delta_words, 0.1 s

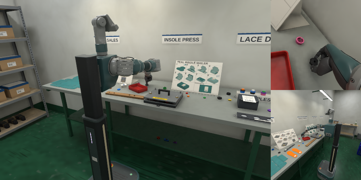R 99 583 1698, 0 100 0, 15 0 99, 16, tips 15 24 124, 15 67 125, 6 44 71, -10 40 63, -21 39 57. Base. Camera 603, -2 35 93, 100 4 0

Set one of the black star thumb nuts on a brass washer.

R left 2 up 15 near 1 close 15t502517496i502485496m500500497r500500497l501500498 B500500500
